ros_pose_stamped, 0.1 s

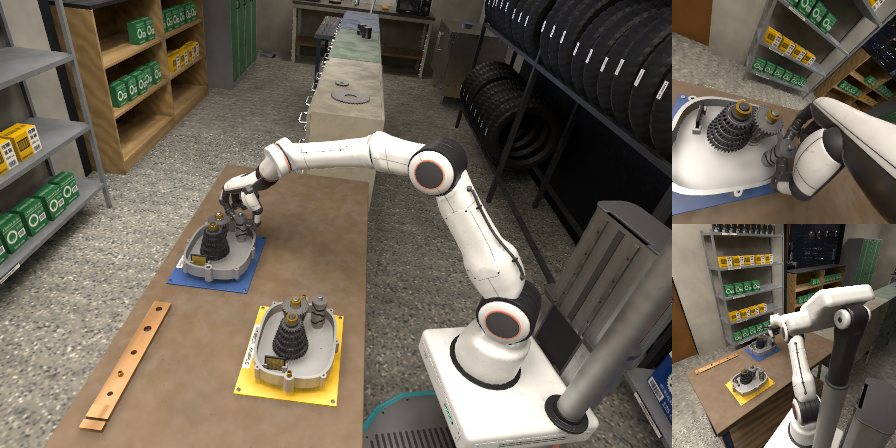R 653 -487 93, 1 0 -100, 73 -69 0, 16, tips 23 40 154, 25 91 156, 9 64 89, -14 61 80, -31 60 72. Base. Camera 606 575 839, -18 -80 -57, -98 16 10
pose: {position: {x: 0.6525, y: -0.4871, z: 0.0929}, orientation: {x: 0.918, y: 0.397, z: 0.003, w: 0.000}}
gripper: {position: 0.0158}
thumb: {thumb_x: 0.0230, thumb_y: 0.0405, thumb_z: 0.1541}
index: {index_x: 0.0253, index_y: 0.0907, index_z: 0.1562}
middle: {middle_x: 0.0090, middle_y: 0.0644, middle_z: 0.0889}
ring: {ring_x: -0.0141, ring_y: 0.0609, ring_z: 0.0795}
little: {little_x: -0.0314, little_y: 0.0597, little_z: 0.0722}
base: {forward: 0.0000, left: 0.0000, turn_left: 0.000}

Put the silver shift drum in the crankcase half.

pose: {position: {x: 0.6528, y: -0.4870, z: 0.0930}, orientation: {x: 0.918, y: 0.397, z: 0.003, w: 0.001}}
gripper: {position: 0.0004}
thumb: {thumb_x: 0.0250, thumb_y: 0.0515, thumb_z: 0.1501}
index: {index_x: 0.0273, index_y: 0.0796, index_z: 0.1511}
middle: {middle_x: 0.0091, middle_y: 0.0644, middle_z: 0.0888}
ring: {ring_x: -0.0144, ring_y: 0.0605, ring_z: 0.0790}
little: {little_x: -0.0309, little_y: 0.0596, little_z: 0.0722}
